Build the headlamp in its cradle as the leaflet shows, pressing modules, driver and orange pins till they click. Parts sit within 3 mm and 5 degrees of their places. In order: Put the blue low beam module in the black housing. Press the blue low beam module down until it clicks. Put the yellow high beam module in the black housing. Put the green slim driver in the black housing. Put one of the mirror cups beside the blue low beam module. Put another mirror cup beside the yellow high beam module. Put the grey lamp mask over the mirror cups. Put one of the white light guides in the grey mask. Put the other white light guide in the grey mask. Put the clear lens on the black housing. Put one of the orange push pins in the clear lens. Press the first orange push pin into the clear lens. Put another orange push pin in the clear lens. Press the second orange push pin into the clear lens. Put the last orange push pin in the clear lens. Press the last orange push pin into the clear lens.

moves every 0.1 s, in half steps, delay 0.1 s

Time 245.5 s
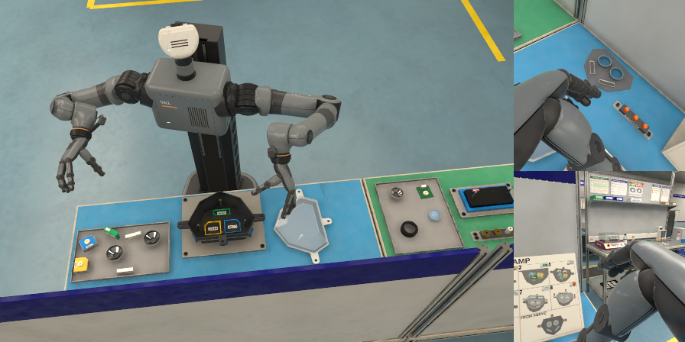C556 R360791442536568436444461427096t517487622i529606624m506607625r482607621e308817549 L506802429441566453420459544096t517513622i529394624m506393625r482393621e559802528

hold
R500496500 L500496500
R500488500e500488500 L500488500e500488500
R500476500e501476501 L500476500e500474500
R500464500e501464501 L500464500e500462500
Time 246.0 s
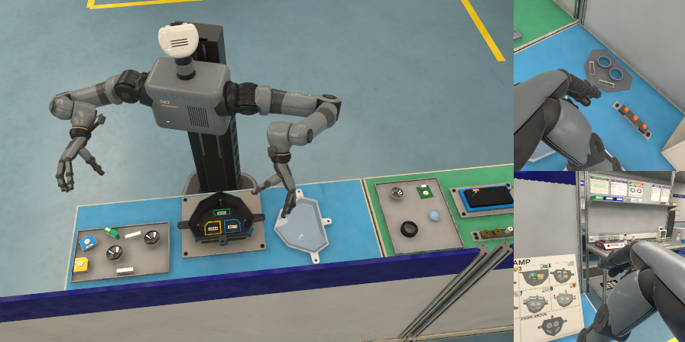C556 R360788442536568436444461427096t517487622i529606624m506607625r482607621e308814548 L506799429441566453420459544096t517513622i529394624m506393625r482393621e559799528

R499454501e500456500 L500454500e500456500
R499446501e497448497 L500446500e500452497
R500448500e496450496 L500448500e500454497
R500456500e499456496 L500454500e501458499
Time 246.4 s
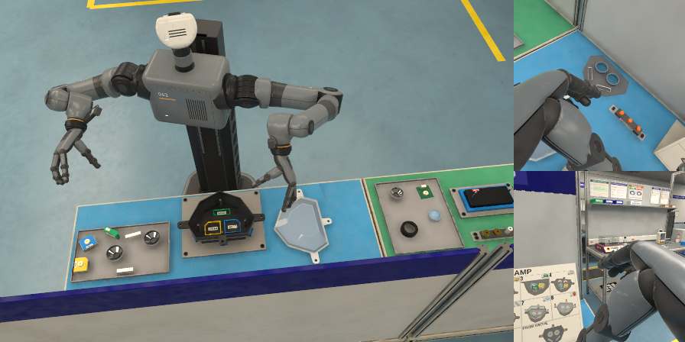C556 R360777443536568436444461427096t517487622i529606624m506607625r482607621e308804548 L506788429441566453420459544096t517513622i529394624m506393625r482393621e559789527

R500462500e500464500 L500462500e500462500
R500462500e500462500 L499462501e500462500
R500462500e500462500 L499462501e500462500
R500464500e500464500 L500466500e499464501
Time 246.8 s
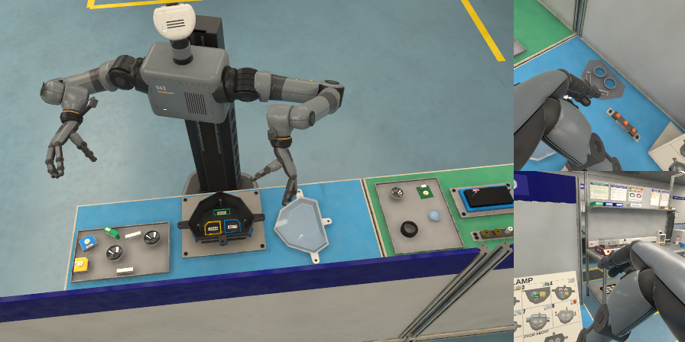C556 R360769442536568436444461427096t517487622i529606624m506607625r482607621e308796548 L506780429441566453420459544096t517513622i529394624m506393625r482393621e559781527

R500462500e500462500 L500464500e500464500
R501464501e501464501 L500464500e500464500
R500464500e501464501 L500462500e500462503
R500462500e500460500 L501460501e500460503
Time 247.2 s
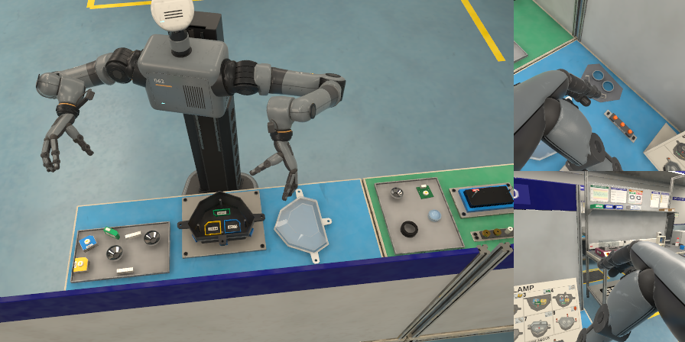C556 R360760442536568436444461427096t517487622i529606624m506607625r482607621e308787548 L506772429441566453420459544096t517513622i529394624m506393625r482393621e559773527

R500462500e500462500 L501462501e500462500
R500462500e500462500 L500464500e500464500
R500460500e500462500 L499462499e500462500
R500464500e501464501 L500464500e499462501
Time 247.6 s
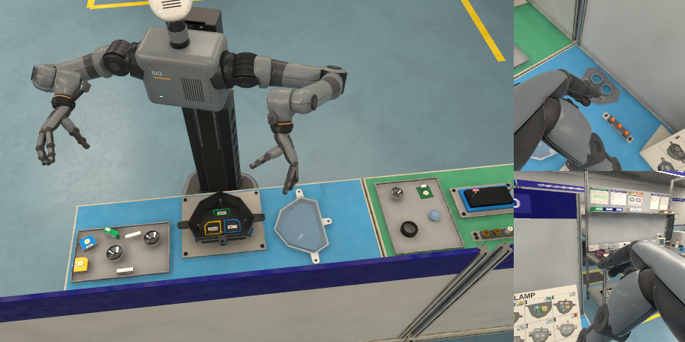C556 R360752442536568436444461427096t517487622i529606623m506607625r482607621e308779548 L506763429441566453420459544096t517513622i529394624m506393625r482393621e559764527

R500474500e504470507 L500472500e500466506
R500488500 L500486500
hold
L500500500
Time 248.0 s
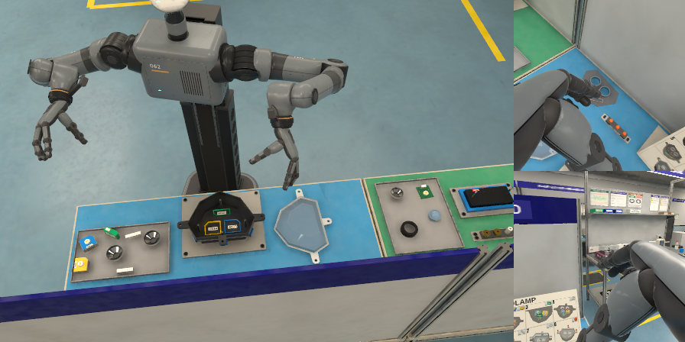C556 R360749443536568436444461427096t517487622i529606623m506607625r482607621e308775549 L506760429441566453420459544096t517513622i529394624m506393625r482393621e559760528

hold
R500498500
hold
hold
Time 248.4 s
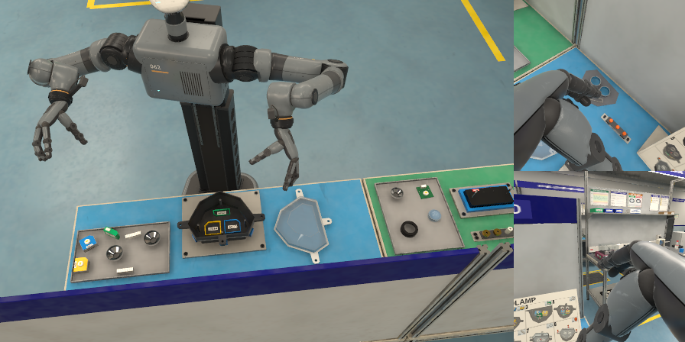C556 R360748442536568436444461427096t517487622i529606623m506607625r482607621e308775548 L506760429441566453420459544096t517513622i529394624m506393625r482393621e559760528

Rr501490501
Rr504458495
Rr505437468
Rr504447448
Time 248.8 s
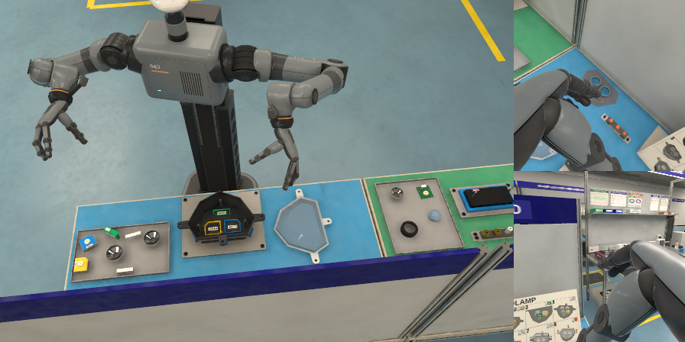C556 R360748442536568436444461427096t517487622i529606623m506607625r486565615e308775548 L506760429441566453420459544096t517513622i529394624m506393625r482393621e559760528

Rr501475453
hold
hold
Rr500500497
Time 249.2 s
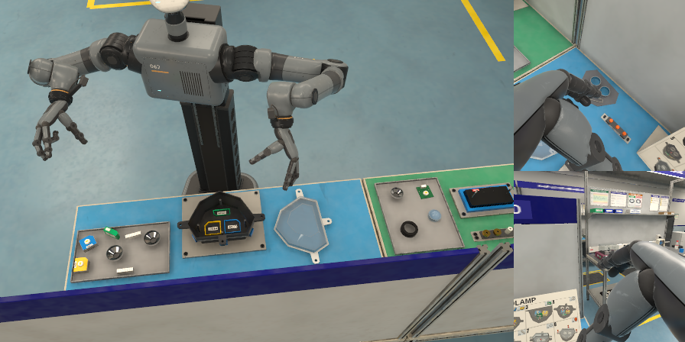C556 R360748442536568436444461427096t517487622i529606623m506607625r487540568e308775548 L506760429441566453420459544096t517513622i529394624m506393625r482393621e559760528

B500500494
B500500479
R499500501 B500500460
L494498500 B500500446
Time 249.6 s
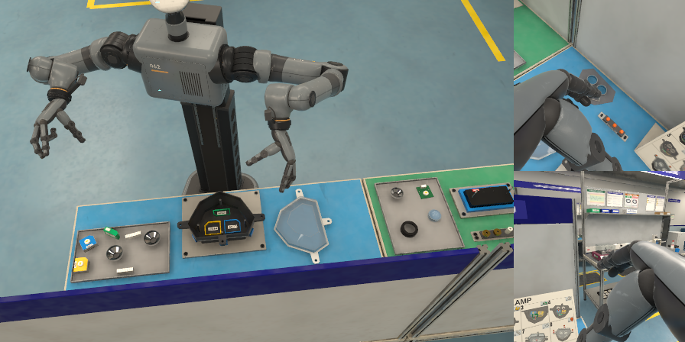C556 R354748447532568434440461430096t517487622i529606623m506607625r487540567e308775556 L500760425438565457423459548096t517513622i529394623m506393625r482393621e557760521

R494500503 B500500443
B500500450
B500500465
B499500484
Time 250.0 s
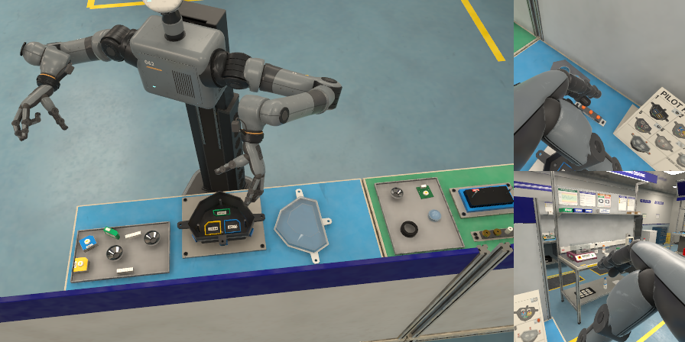C556 R337748461522568430430461440096t517487622i529606623m506607625r487540567e309775575 L477760417433566466431459559096t517513622i529394623m506393625r482393621e550759503

R506498497 L508502500 B492500499
B478500503
B463500502
B452500500
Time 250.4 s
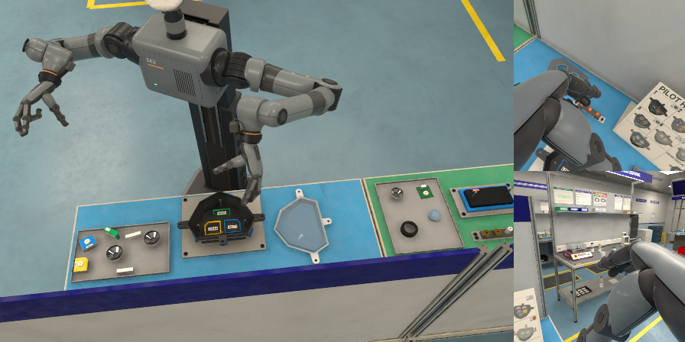C556 R341749466522569431430462440096t517487622i529606623m506607625r487540567e312775583 L481761423432566467431459559096t517513622i529394623m506393625r482393621e553760511

B447500500
R504496510 B449500499
B457500499
B470500499
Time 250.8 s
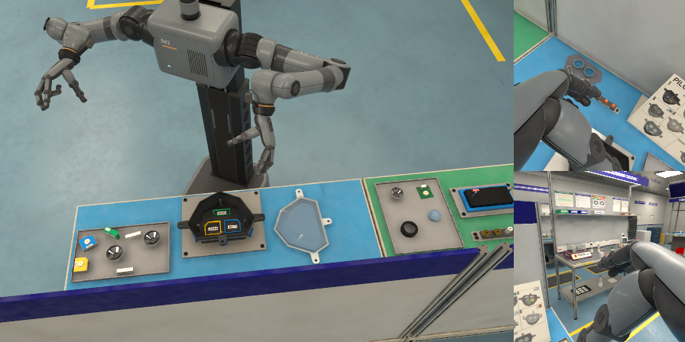C556 R350748490521568430430460441096t517487622i529606623m506607625r487540567e320775603 L490759446432565466431459560096t517513622i529394623m506393625r482393621e561760531

B487500500
B498500505
B501500514
B500500525
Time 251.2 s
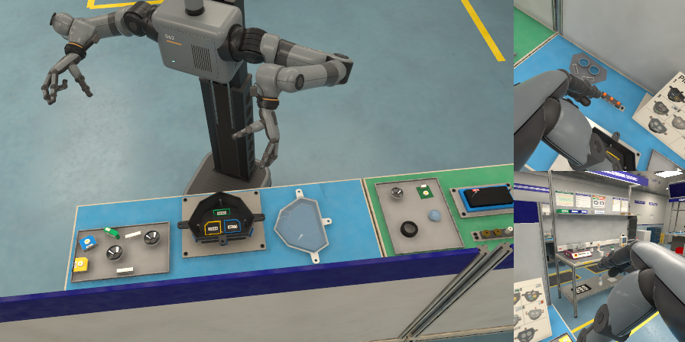C556 R351749490523568431431461439096t517487622i529606623m506607625r487540567e321775604 L492760448433566466430459559096t517513622i529394623m506393625r482393621e563760535

L506498503 B500500536
R508496506 L510496508 B500500545
B500500553
B500500560
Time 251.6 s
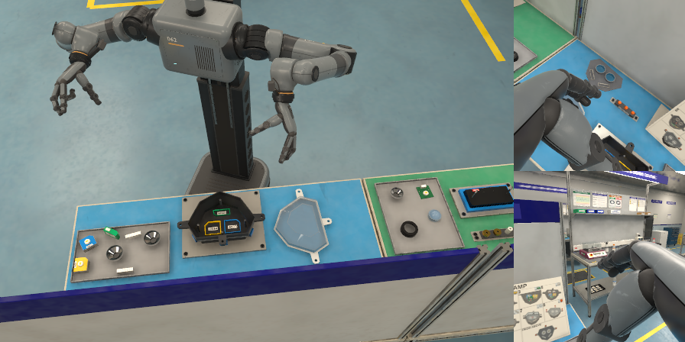C556 R366748479531568434439461431096t517487622i529606623m506607625r487540567e320775588 L511759456438565457423459549096t517513622i529394623m506393625r482393621e569760551

L497502497 B500500567
B500500572
R503498503 B500500576
L504498504 B500500579
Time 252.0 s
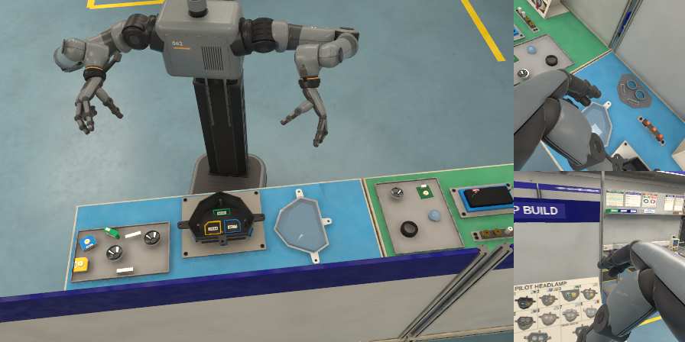C556 R390748464545568442455461420096t517487622i529606623m506607625r487540567e323775561 L537760472448566445414459532096t517513622i529394623m506393625r482393621e574760577

B500500581
B500500581
R499500499 B500500579
B500500576
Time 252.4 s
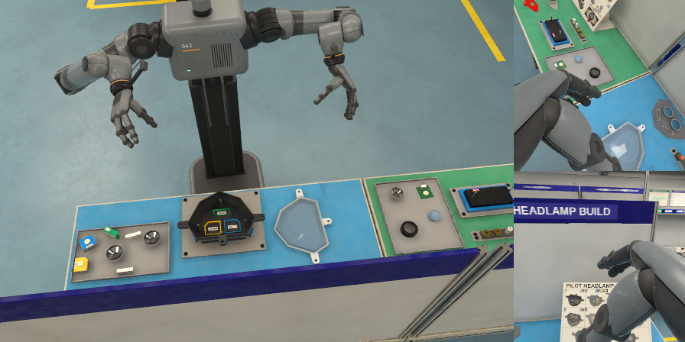C556 R422748454557568454476461411096t517487622i529606623m506607625r487540567e333775532 L562760497463566434409459510096t517513622i529394623m506393625r482393621e573760608

B500500571
B500500566
B500500558
L499500499 B500500550
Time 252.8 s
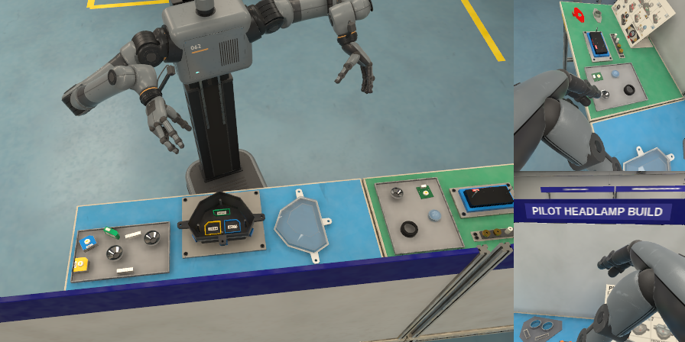C556 R449748452565568467494461408096t517487622i529606623m506607625r487540567e347774510 L578760522477566428409459492096t517513622i529394623m506393625r482393621e566760633

B500500541
R496500498 B500500532
L499500499 B500500522
R497500500 L497500497 B500500512
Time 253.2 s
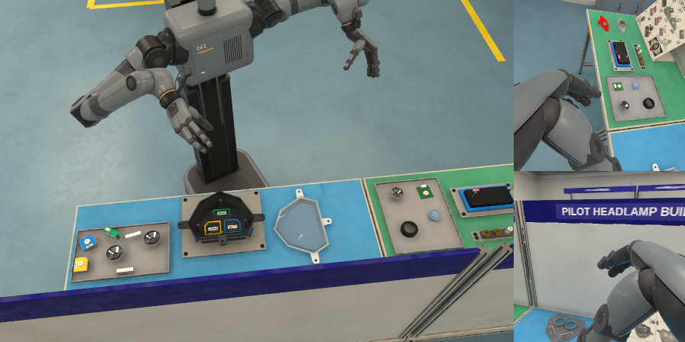C556 R463748452568568474504461408096t517487622i529606623m506607625r487540567e355775500 L584760536484566426410459483096t517513622i529394623m506393625r482393621e561760645

R497500500
hold
hold
hold
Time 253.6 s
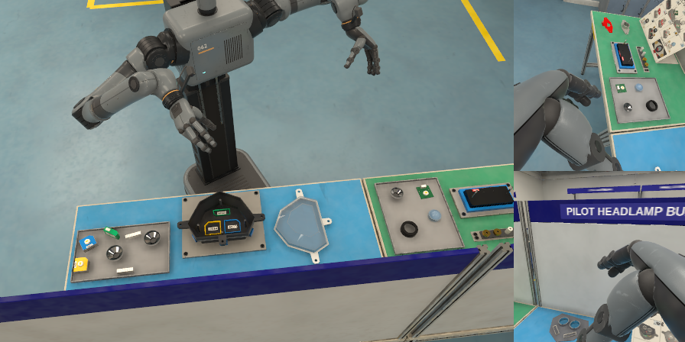C556 R463748452568568474504461408096t517487622i529606623m506607625r487540567e355775500 L584760536485566426411459482096t517513622i529394623m506393625r482393621e560760646

hold
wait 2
R503500503501498499500
R507500507503496497500
R512500510506492495500
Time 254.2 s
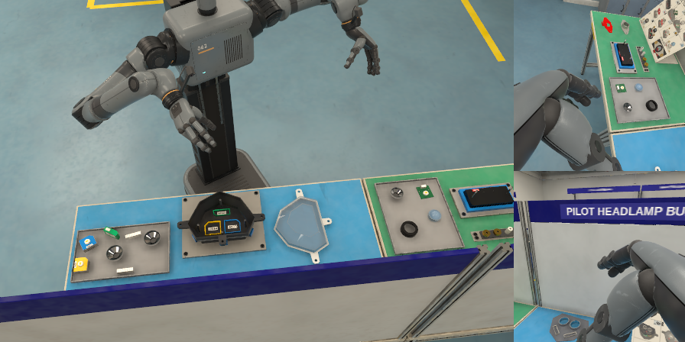C556 R464748453569568475505462408096t517487622i529606623m506607625r487540567e356775500 L584760536485566426410459482096t517513622i529394623m506393625r482393621e560760646

R518500516509488492500e500502500
R522500521512486489500e499502501
R524498524515484487500e500504500
R527494530516482482500e503508500
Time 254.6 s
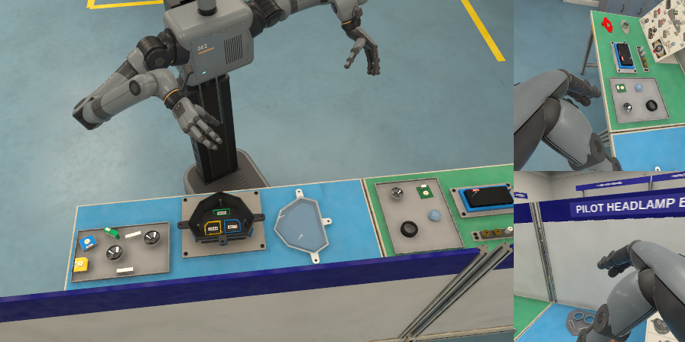C556 R468748457575565487511468406096t517487622i529606623m506607625r487540567e356776500 L584760536485566426411459482096t517513622i529394623m506393625r482393621e560760646

R528492534519478480500e506510500
R530486535521476475500e504510502
R529478538524476473500e504510499
R527470538528476469500e507510499
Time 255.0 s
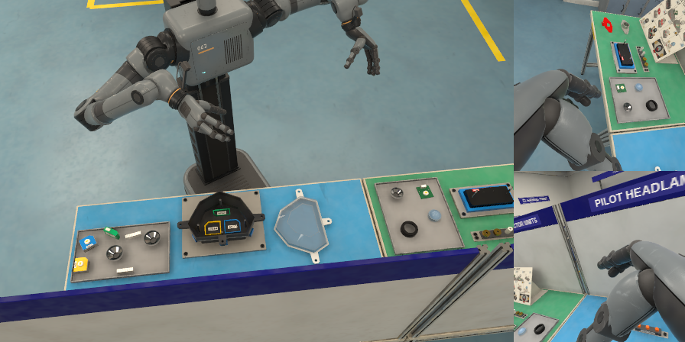C556 R475745465585552509522480405096t517487622i529606623m506607625r487540567e357777499 L584760536485566426411459482096t517513622i529394623m506393625r482393621e560760646

R523462534536476465500e507512499
R516452529544478460500e508516500
R505440523562482452500e510520502
R492434512577486451500e505522506
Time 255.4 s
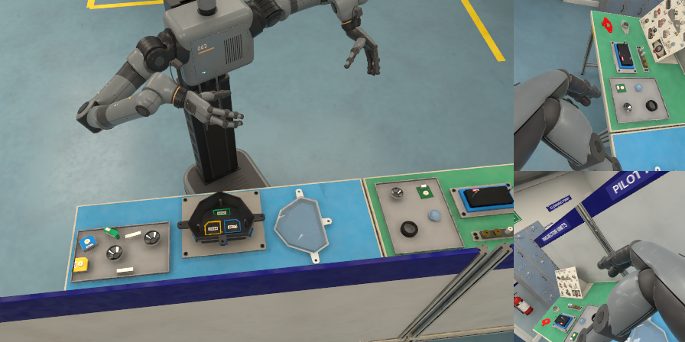C556 R480735474592520534535501406096t517487622i529606623m506607625r487540567e359780499 L584760536485566426411459482096t517513622i529394623m506393625r482393621e560760646

R482434501584488453500e508524506
R475438493587486456500e510524508
R470440484593484456500e508524509
R464444476595482456500e509524510
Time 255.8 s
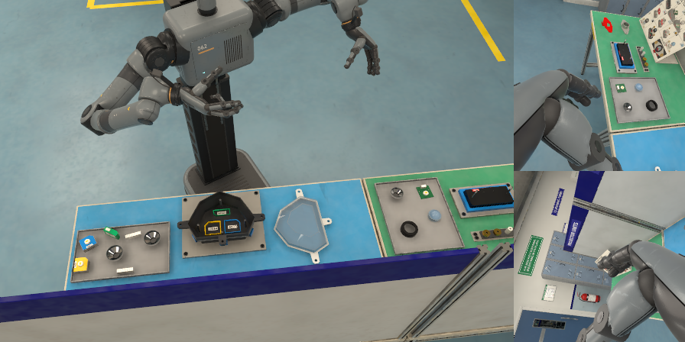C556 R475719474585463537551543425096t517487622i529606623m506607625r487540567e360784501 L584760536485566426411459482096t517513622i529394623m506393625r482393621e560760646

R459448467600478455500e509524510
R455454460603474455500e511524509
R451462453605470455500
R449470447607466454500
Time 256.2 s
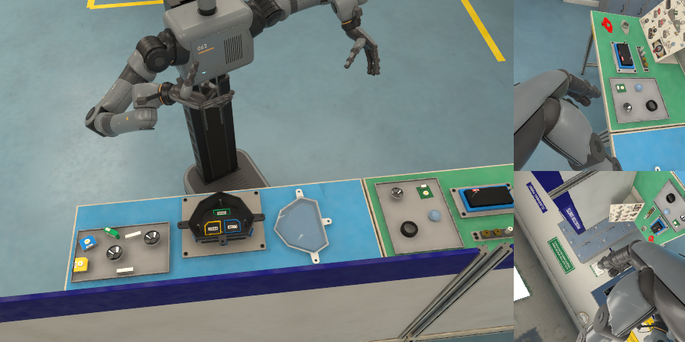C556 R465706465561421503578560479096t517487622i529606623m506607625r487540567e362789503 L584760536485566426411459482096t517513622i529394623m506393625r482393621e560760646

R446480441608460452500
R448490437608456450500e516530512
R450500437608452450500e519530512
R452510438609448447500e518528514
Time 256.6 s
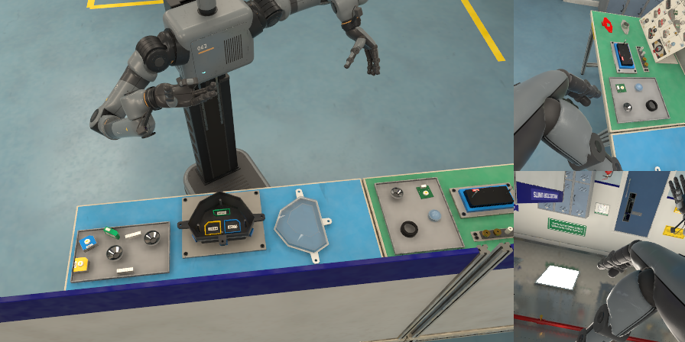C556 R453702449540423449589518542096t517487622i529606623m506607625r487540567e365794505 L584760536485566426410459482096t517513622i529394623m506393625r482393621e560760646

R453518440609444444500e516528515
R456524440606442441500e515526513
R459530443605438440500e516524515
R460534447602436437500
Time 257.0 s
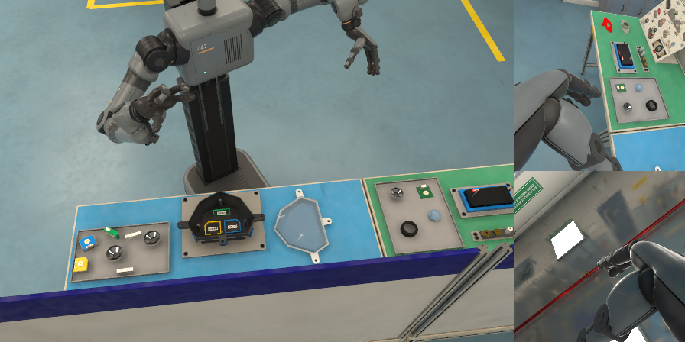C556 R443708435546464419555440558096t517487622i529606623m506607625r487540567e367799508 L584760536485566426411459482096t517513622i529394623m506393625r482393621e560760646

R461536449599434431500
R464540452597434428500
R464546452595434426500
R440574425600444422500
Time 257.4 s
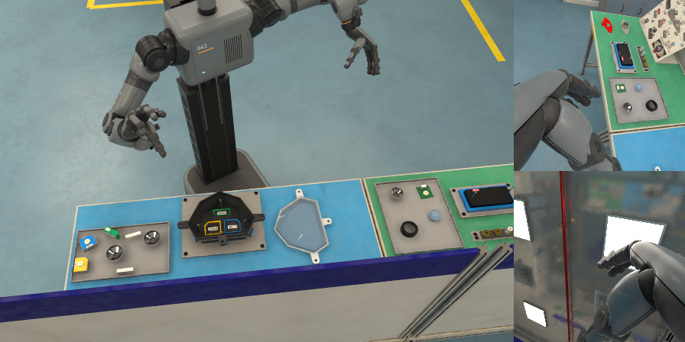C556 R436717424575491434492400505096t517487622i529606623m506607625r487540567e370804512 L584760536485566426411459482096t517513622i529394623m506393625r482393621e560760646

R366660365609492435500
R278764340609548479500
R222832386605572520500e486526586
R214834466600564541500e492522580
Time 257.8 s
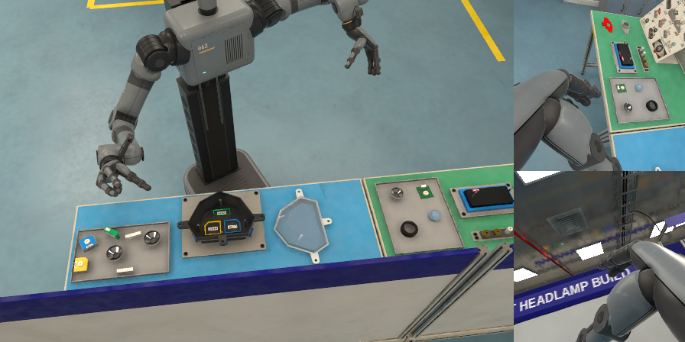C556 R401760396569518430456433440096t517487622i529606623m506607625r487540567e368809526 L585760536485566426411459482096t517513622i529394623m506393625r482393621e560760646

R275766527584542548500e503516551
R369658538557516551500e515510513
R444574522539494551500e521508481
R481538509529482549500e523506466
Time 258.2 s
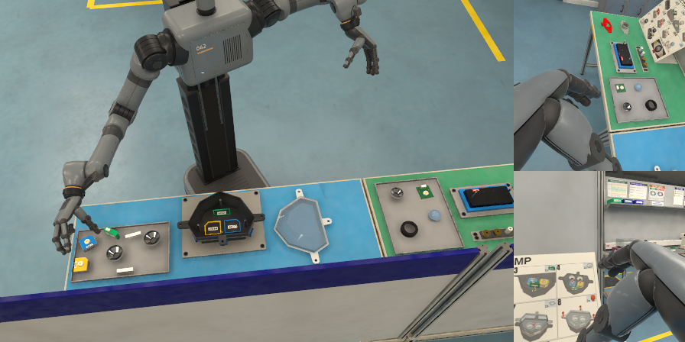C556 R359810400537571440457455421096t517487622i529606623m506607625r487540567e370811531 L584759536485566426410459482096t517513622i529394623m506393625r482393621e560760645

R493528507524476544500e523504466
R494524511521472538500e520502468
R494522517518470535500e517502471
R498518518516468532500e515500472
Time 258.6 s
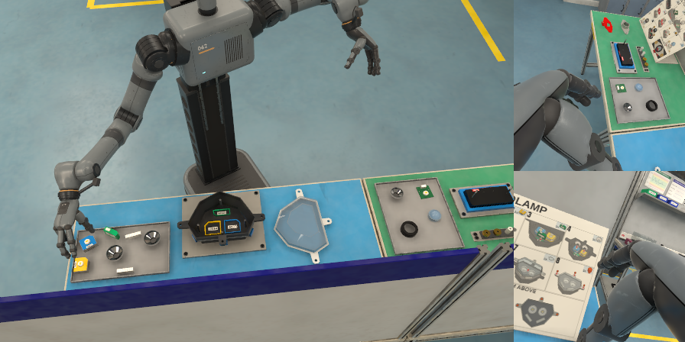C556 R357817402521589459487461409096t517487622i529606623m506607625r487540567e375812524 L584760536485566426411459482096t517513622i529394623m506393625r482393621e560760646

R505514517512466527500e515498472
R508512517509464524500e517498474
R508510517509464522500e515498475
R506508516508464520500e511496476
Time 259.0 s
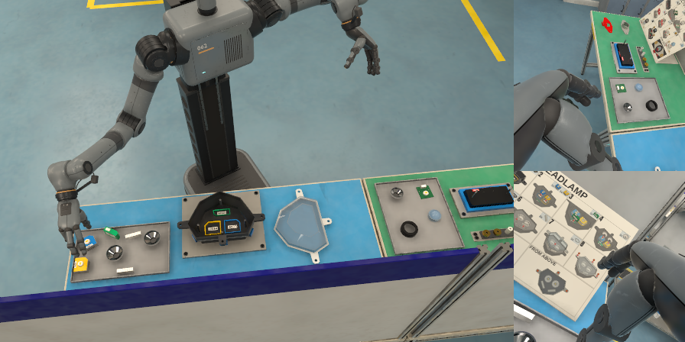C556 R358821407511595470519469407096t517487622i529606623m506607625r487540567e378812519 L584760536485566426411459482096t517513622i529394623m506393625r482393621e560760646

R501506518506464519500e505494476
R488502525509468516500e497490479
R473498530514474512500e484482479
R460492534518482508500e474478483
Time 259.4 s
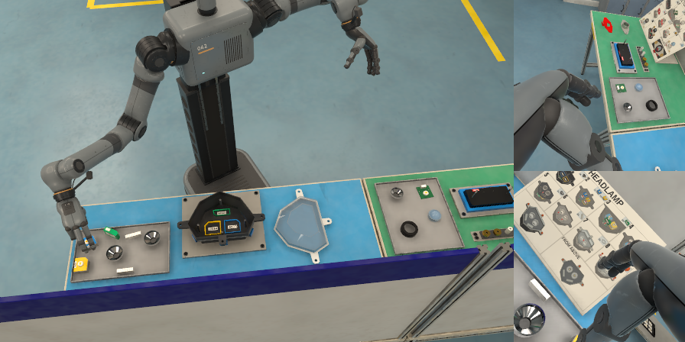C556 R356822412505598479545479413096t517487622i529606623m506607625r487540567e378810515 L584760536485566426411459482096t517513622i529394623m506393625r482393621e560760646

R456490535518488505500e471476486
R456488532517490504500e471476489
R465486527514492503500e475478490
R471486524513494502500e479482492
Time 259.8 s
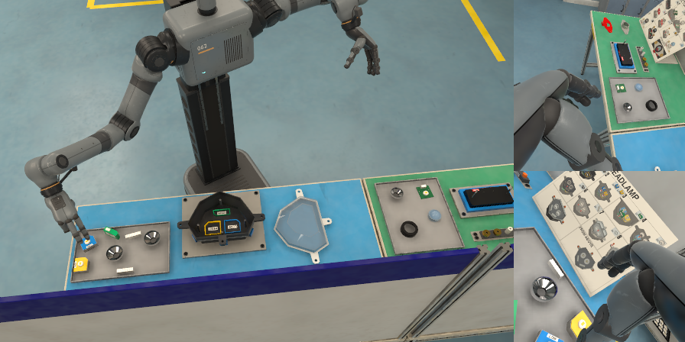C556 R347820419502600491554491416096t517487622i529606623m506607625r487540567e372805512 L584760536485566426410459482096t517513622i529394623m506393625r482393621e560760646

R478488520510496502500e485486495
R484492515507496502500e489490497
R490494509504498502500
R496496504503500500500
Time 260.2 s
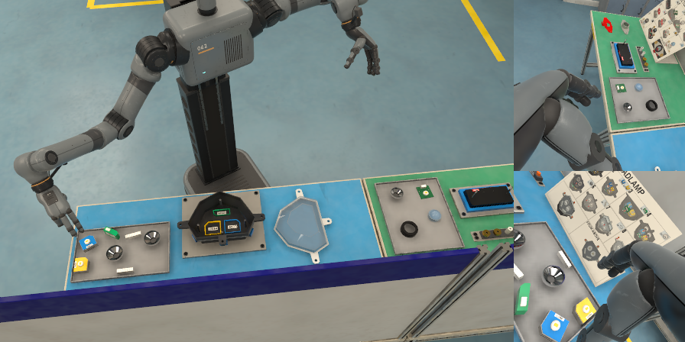C556 R342818423501600498557497418096t517487622i529606623m506607625r487540567e369803511 L584760536485566426411459482096t517513622i529394623m506393625r482393621e560760646

R499498501
hold
hold
R500518500t500505501i500496501m500495500
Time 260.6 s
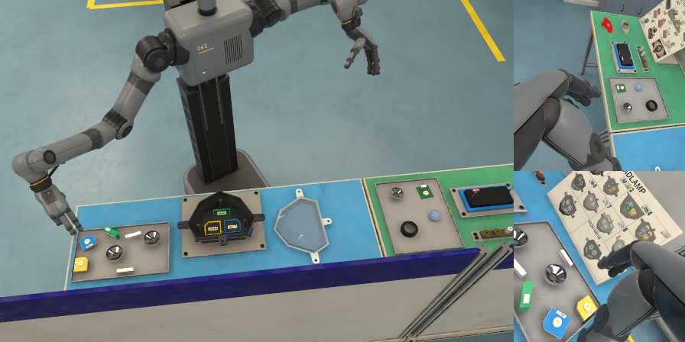C556 R342817424501600499557498418096t517487622i529606623m506607625r487540567e369803511 L584760536485566426411459482096t517513622i529394623m506393625r482393621e560760646

R500534500t500510502i499490501m500489500
R500544500t500513502i499489501m500488500
R501544499t500512501i499488500m500488500
R501544499i499488500m500488500
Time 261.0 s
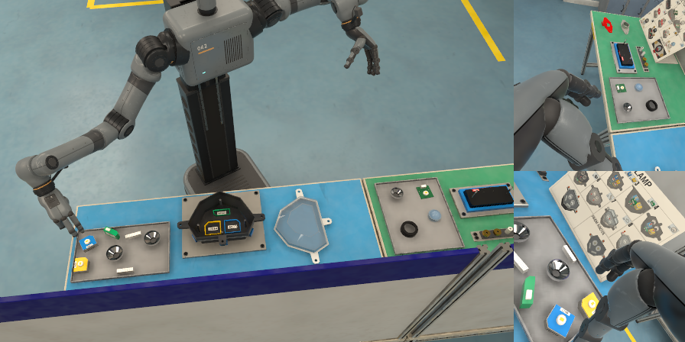C556 R342826424501600499557498418079t517499624i528594625m506594625r487540567e370805513 L584760536485566426410459482096t517513622i529394623m506393625r482393621e560760646

R500542500i499490500m500490500
R501544501i500495500m500495500
R501544501t500502498i500498500m500497500
R500542500t500501500m500499500
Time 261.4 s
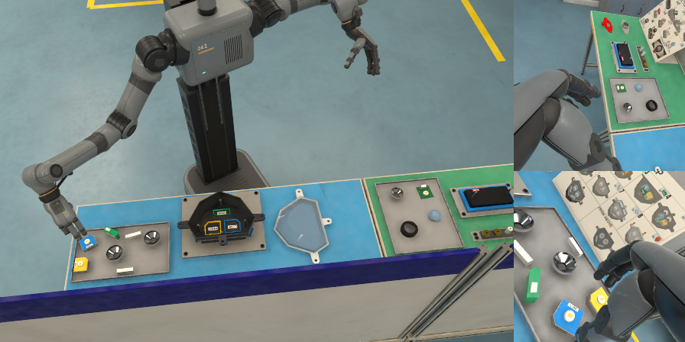C556 R342836424501600499557498418065t517504624i527584625m506585625r487540567e371806515 L584760536485566426411459482096t517513622i529394623m506393625r482393621e560760646

R500540500t500506501i500495500m500494500r500500499
R500538500t500501500i500499500m500499500r500500501
R500532500t500501499i500501500r500500501
R500528500r500500501
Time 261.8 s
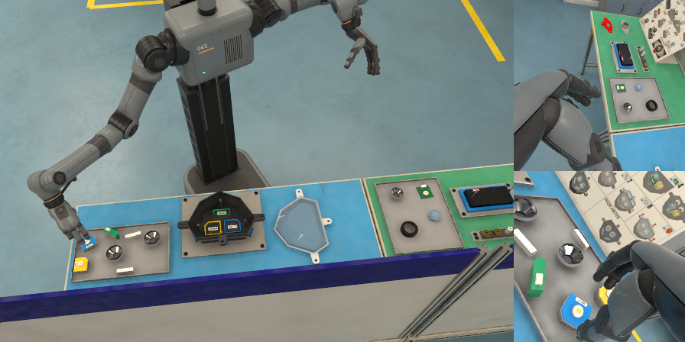C556 R342844424501600499557498418059t517507624i527583625m506583625r487540567e372807516 L584760536485566426411459482096t517513622i529394623m506393625r482393621e560760646

R500524500t500503500
R500514500t500508500i500496500m500496499r500500498
Rt500502500i500500499m500501500r500500499
Ri500501500m500501500
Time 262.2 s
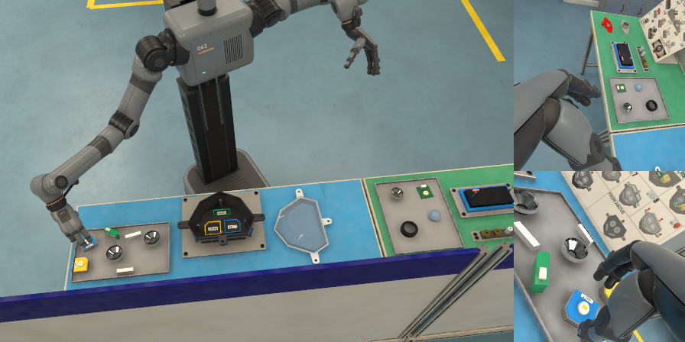C556 R342847424501600499557498418055t517511624i527582624m506582624r487540566e373808516 L584760536485566426411459482096t517513622i529394623m506393625r482393621e560760646

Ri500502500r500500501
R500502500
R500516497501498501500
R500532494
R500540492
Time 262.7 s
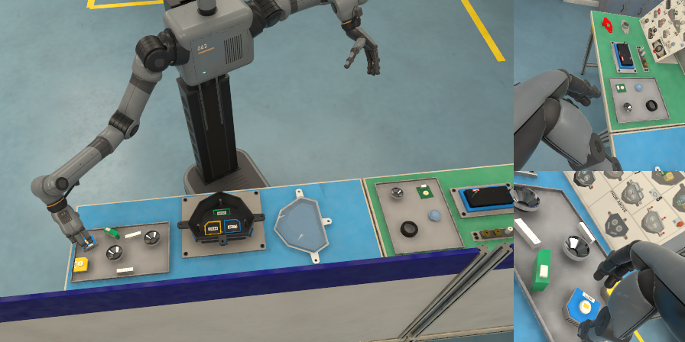C556 R342851423501600499557499418058t517509624i527584625m506584624r487540567e373807515 L584760536485566426411459482096t517513622i529394623m506393625r482393621e560760646

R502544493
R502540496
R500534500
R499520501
